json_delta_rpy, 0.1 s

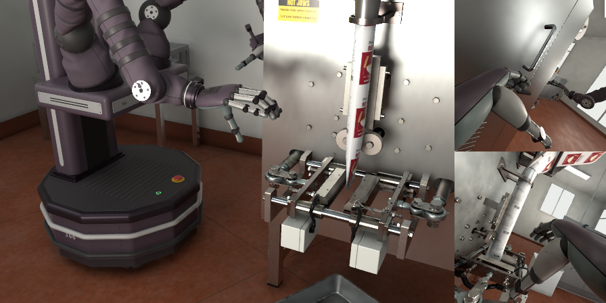R 703 -278 667, 66 24 -71, 74 -6 67, 114, tips 15 -25 137, 21 109 140, 4 109 140, -13 110 136, -28 111 118. L 493 135 700, -4 -97 -25, -95 11 -31, 114, tips 15 24 137, 21 -109 141, 4 -109 141, -13 -110 136, -28 -111 118. Camera 1179 -1254 1078, -45 79 -40, 87 49 -2

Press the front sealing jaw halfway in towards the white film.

{"done": true}
